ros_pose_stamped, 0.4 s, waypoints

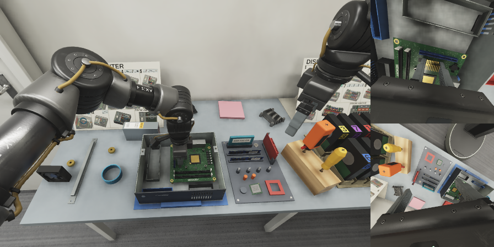R 430 -309 333, 0 0 -100, -64 77 0, 110. L 518 -5 39, 0 0 -100, 100 0 0, 31. Base. Head -3 47. Camera 130 -5 651, 68 -3 -73, -5 -100 0
right_pose: {position: {x: 0.4301, y: -0.3095, z: 0.3334}, orientation: {x: -0.341, y: 0.940, z: -0.001, w: 0.001}}
right_gripper: {position: 0.1100}
left_pose: {position: {x: 0.5182, y: -0.0049, z: 0.0390}, orientation: {x: 0.708, y: 0.706, z: -0.001, w: 0.001}}
left_gripper: {position: 0.0314}
base: {forward: 0.0000, left: 0.0000, turn_left: 0.000}
head: {pan: -0.051, tilt: 0.819}

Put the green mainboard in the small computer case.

right_pose: {position: {x: 0.4297, y: -0.3092, z: 0.3337}, orientation: {x: -0.342, y: 0.940, z: -0.001, w: 0.001}}
left_pose: {position: {x: 0.5191, y: -0.0060, z: 0.0261}, orientation: {x: 0.708, y: 0.706, z: -0.002, w: 0.004}}
left_gripper: {position: 0.0000}
base: {forward: 0.0000, left: 0.0000, turn_left: 0.001}
head: {pan: -0.049, tilt: 0.821}
